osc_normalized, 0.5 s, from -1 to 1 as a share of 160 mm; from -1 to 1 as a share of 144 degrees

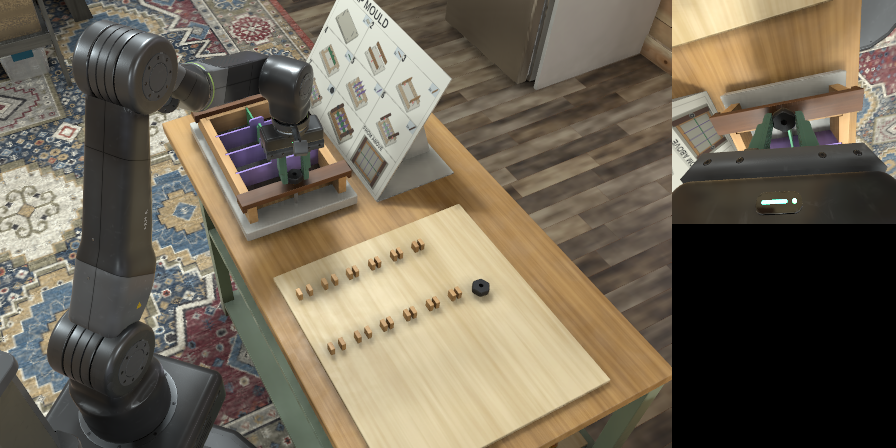R 536 -144 107, 0 0 -100, -59 81 0, 32. Base. Camera -395 -523 1084, 63 20 -75, 30 -96 -1

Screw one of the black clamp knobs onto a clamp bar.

[0.000, 0.000, 0.000, 0.000, 0.001, -0.428, 0.99, 0.000, 0.000, 0.000]
